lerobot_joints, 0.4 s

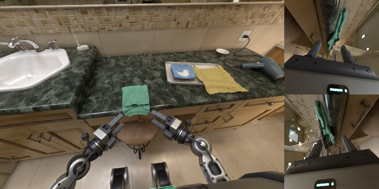R joints -33 6 -2 124 -100 38 12, 346 -91 6, 73 67 -15, -11 -10 -99, 64. L joints -30 24 -21 125 -121 10 39, 343 69 7, 78 -61 -14, 11 -9 99, 64. Torso joints 316. Base. Head -6 48. Camera 118 -8 432, 67 -7 -74, -10 -99 0
{"right_j1.pos": -32.6, "right_j2.pos": 6.4, "right_j3.pos": -2.1, "right_j4.pos": 123.5, "right_j5.pos": -100.3, "right_j6.pos": 38.2, "right_j7.pos": 11.7, "right_grip.pos": 58, "left_j1.pos": -29.5, "left_j2.pos": 24.1, "left_j3.pos": -21.3, "left_j4.pos": 124.6, "left_j5.pos": -120.8, "left_j6.pos": 9.7, "left_j7.pos": 38.7, "left_grip.pos": 58, "t1.pos": 315.7, "forward.pos": 0.0, "left.pos": 0.0, "turn_left.pos": 0.0, "pan.pos": -5.9, "tilt.pos": 47.9}

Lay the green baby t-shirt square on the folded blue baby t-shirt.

{"right_j1.pos": -26.3, "right_j2.pos": 3.5, "right_j3.pos": -5.8, "right_j4.pos": 119.2, "right_j5.pos": -107.2, "right_j6.pos": 37.4, "right_j7.pos": 15.7, "right_grip.pos": 58, "left_j1.pos": -24.0, "left_j2.pos": 15.5, "left_j3.pos": -21.1, "left_j4.pos": 119.8, "left_j5.pos": -124.8, "left_j6.pos": 15.7, "left_j7.pos": 38.6, "left_grip.pos": 58, "t1.pos": 315.8, "forward.pos": 0.0, "left.pos": -0.1, "turn_left.pos": 0.0, "pan.pos": -5.9, "tilt.pos": 47.9}
